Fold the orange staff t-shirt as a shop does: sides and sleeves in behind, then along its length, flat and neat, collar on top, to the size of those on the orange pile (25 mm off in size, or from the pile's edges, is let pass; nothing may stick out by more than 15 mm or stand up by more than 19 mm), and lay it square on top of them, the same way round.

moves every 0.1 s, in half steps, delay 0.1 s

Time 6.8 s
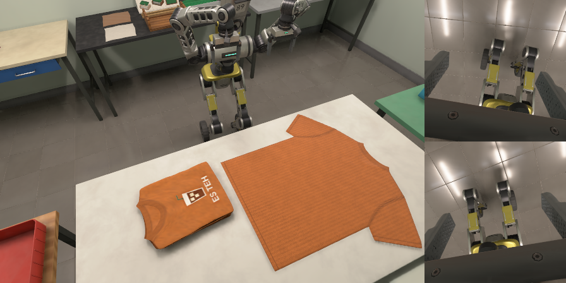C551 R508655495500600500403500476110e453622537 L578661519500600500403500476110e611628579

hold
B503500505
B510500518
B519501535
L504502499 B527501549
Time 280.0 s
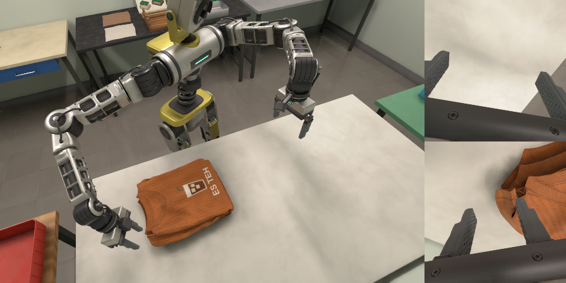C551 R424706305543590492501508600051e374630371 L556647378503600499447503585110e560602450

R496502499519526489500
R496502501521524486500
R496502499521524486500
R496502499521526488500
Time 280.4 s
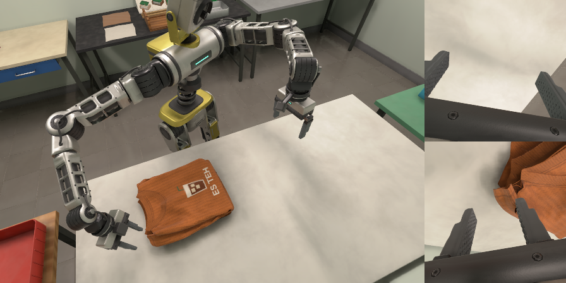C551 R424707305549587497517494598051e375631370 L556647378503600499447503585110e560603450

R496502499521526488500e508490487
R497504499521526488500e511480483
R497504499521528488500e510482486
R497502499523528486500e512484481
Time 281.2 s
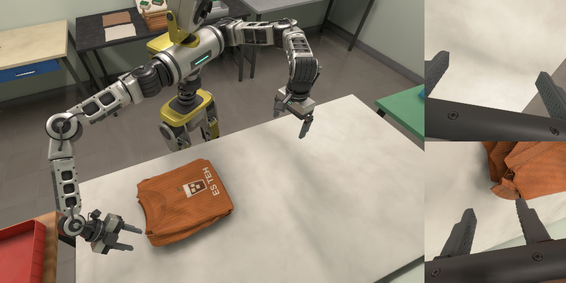C551 R422708305564576501549457576051e379626364 L556646378503600499447503585110e560602450

R497504499523522488500e516496480
R498504501524522490500
R500506500525520492500
R499506498523520492500
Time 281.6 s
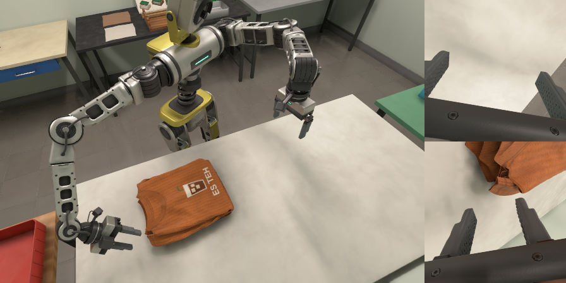C551 R422709305572570503557439555051e384626360 L556647378503600499447503585110e560603450

R498508501523520492500
R498506501522518490500
R497506499520518491500
R497508499519518493500
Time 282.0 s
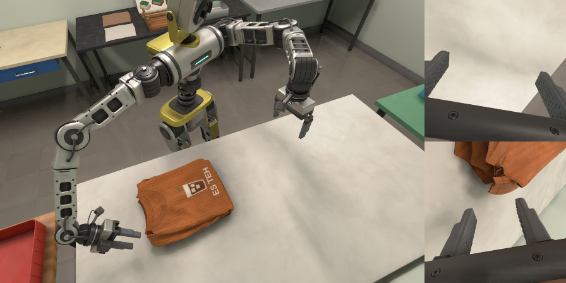C551 R421710305576565504559428538051e387627357 L556647378503600499447503585110e560603450

R500508500519516493500e516512490
R500506500518514492500e511518494 Le502502499
R499506498516514492500
R498510501519516493500
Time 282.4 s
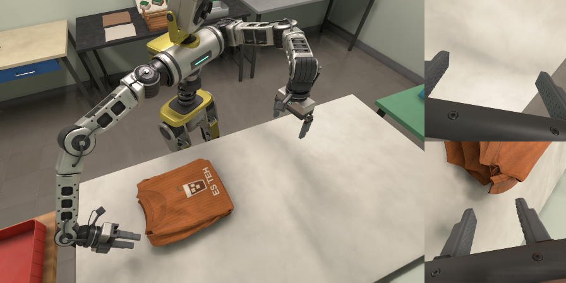C551 R421711304580560503558421521051e391629354 L556646378503600499447503585110e560603450

R498510501517514494500
R498506501513512495500
R498504501511510496500
R500504500511508496500
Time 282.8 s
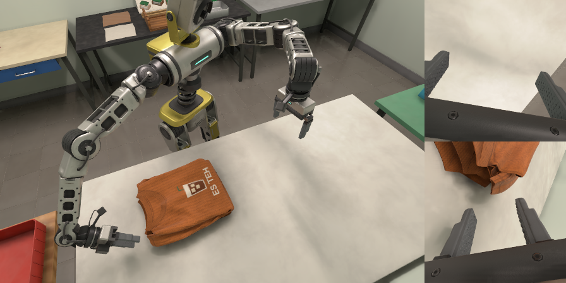C551 R421713305583556502556417504051e393633353 L556647378503600499447503585110e560603450

R500504500507506495500
hold
R500500500
hold
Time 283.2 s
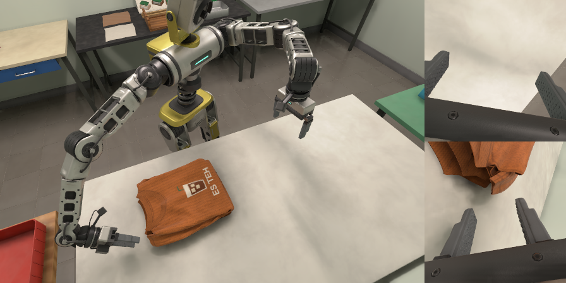C551 R421714305584554501554416500051e394634353 L556647378503600499447503585110e560603450

R502498499499498503491
R502496499497496503500
R502494499493492505500
R500492500491488505500
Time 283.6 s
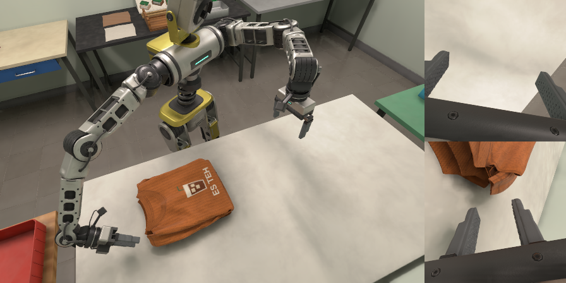C551 R421713304583556502556417504042e393633353 L556647378503600499447503585110e560603450

R502490499489488506500
R504490499490486508500
R504488499490486508500
R504488501490486508500
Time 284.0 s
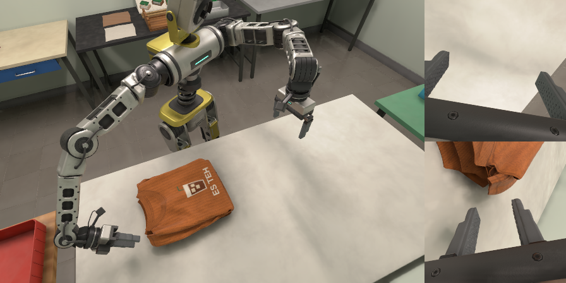C551 R422711304580560506559420515042e392631354 L556647378503600499447503585110e560603450

R504488501488484508500
R504488499486482509500
R506488498486482509500
R506488500486482509500
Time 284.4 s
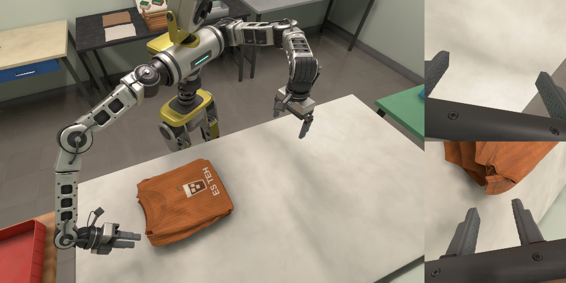C551 R423708304574567510561427531042e389627355 L556647378503600499447503585110e560603450

R506488500484480510500
R506488500484480510500
R506490500484480510500
R506492500484478510500
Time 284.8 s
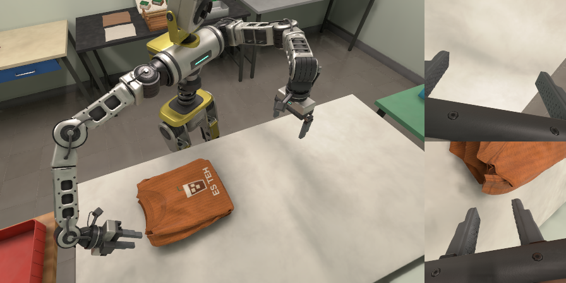C551 R424706304568572512561435547042e387626357 L556647378503600499447503585110e560603450

R508492499484478510500
R508494499483478512500
R508498499483476512500
R509500501487474511500
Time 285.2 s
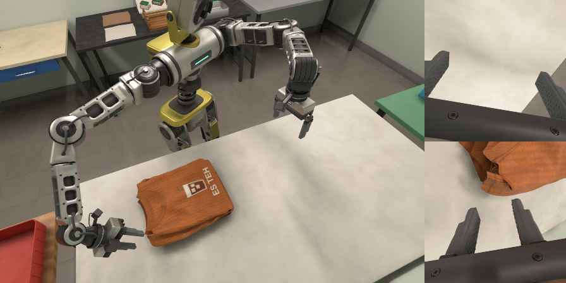C551 R426704304559579513556448564042e385624358 L556647378503600499447503585110e560603450

R510500503491472510500
R510502503493472509500
R510502505495470510500
R510502505497468510500
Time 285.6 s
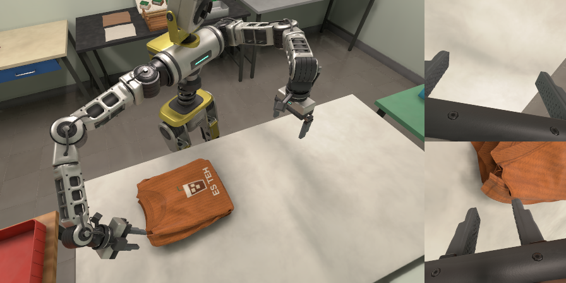C551 R428705304550585519545457578042e387624357 L556647378503600499447503585110e560603450

R510502505497468510500
R510502503497470510500
R512500504497470510500
R512500504497470510500
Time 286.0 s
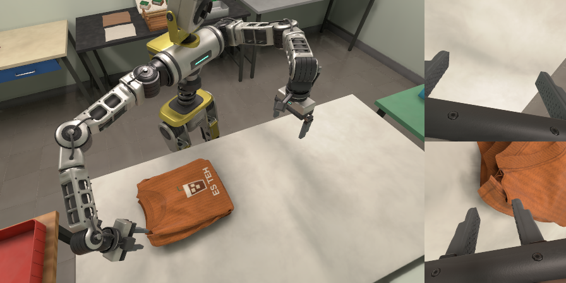C551 R430705305538588527528461588042e391626354 L556647378503600499447503585110e560603450

R512502504495470510500
R512502504497470510500
R512502504497472510500
R511502502497472510500
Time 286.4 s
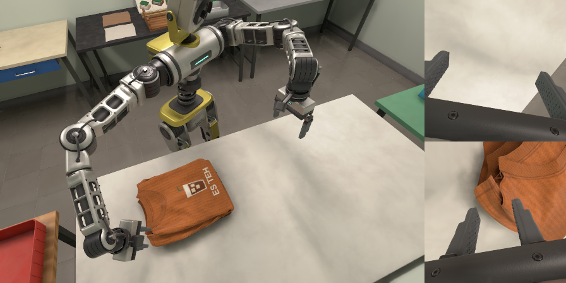C551 R433705306525592532509465593042e395626351 L556647378503600499447503585110e560603450

R512500504497472510500
R512500504496474508500
R510502505496476508500
R511502502497476510500
